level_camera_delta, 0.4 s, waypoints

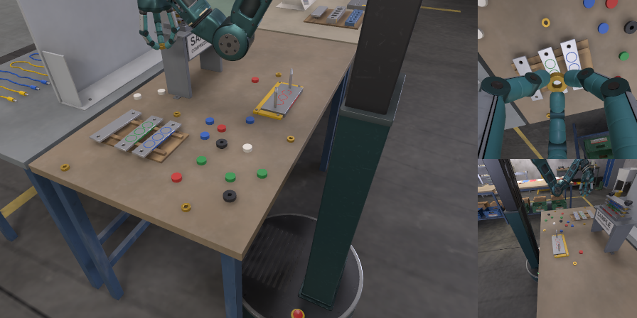R -226 364 944, 0 100 0, 26 0 -97, 19, tips 0 -18 152, 15 9 152, -15 9 152. Base. Camera 1442, -1 65 76, 100 2 0

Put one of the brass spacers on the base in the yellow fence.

R594518545500519499485t500505498i494495496m506495497 B500500500
